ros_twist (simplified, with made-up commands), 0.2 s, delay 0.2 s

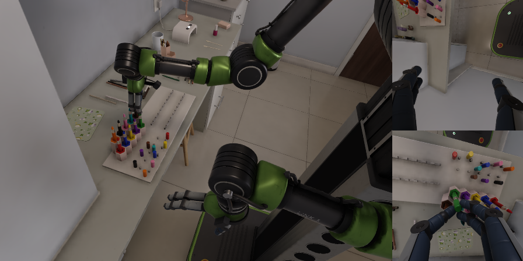R 577 -117 143, -3 12 -99, -24 96 12, 3, tips 0 -11 145, 12 12 147, -12 4 145. L 246 222 206, 47 0 -88, -88 0 -47, 126, tips 0 75 145, 12 -74 147, -12 -74 147. Base. Camera 231 463 785, 13 -65 -75, -95 -31 11

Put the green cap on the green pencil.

right_twist: {linear: {x: 0.000, y: 0.000, z: 0.000}, angular: {x: 0.00, y: 0.00, z: 0.00}}
right_gripper: {position: 0.007}
right_thumb: {thumb_x: 0.000, thumb_y: -0.017, thumb_z: 0.001}
right_index: {index_x: 0.000, index_y: 0.022, index_z: 0.002}
right_middle: {middle_x: 0.000, middle_y: 0.017, middle_z: 0.001}
left_twist: {linear: {x: 0.000, y: 0.000, z: 0.000}, angular: {x: 0.00, y: 0.00, z: 0.00}}
left_gripper: {position: 0.126}
left_thumb: {thumb_x: 0.000, thumb_y: 0.000, thumb_z: 0.000}
left_index: {index_x: 0.000, index_y: 0.000, index_z: 0.000}
left_middle: {middle_x: 0.000, middle_y: 0.000, middle_z: 0.000}
cmd_vel: {linear: {x: 0.000, y: 0.000}, angular: {z: 0.00}}
